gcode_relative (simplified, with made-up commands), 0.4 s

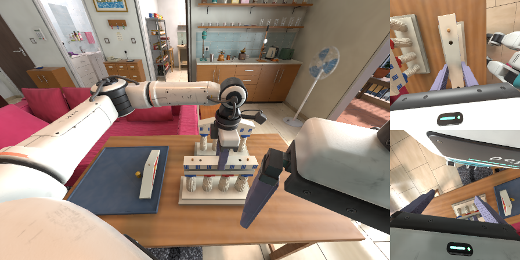R 248 -61 374, 0 0 -100, 1 100 0, 128. L 458 108 213, 0 0 -100, -88 -48 0, 40. Base. Camera 146 41 594, 69 38 -61, 48 -88 0

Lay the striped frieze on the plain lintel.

T2 G91 G1 X0.1 Y1.0 Z-11.2 A-0.3 B0.4 C0.0 S23.6
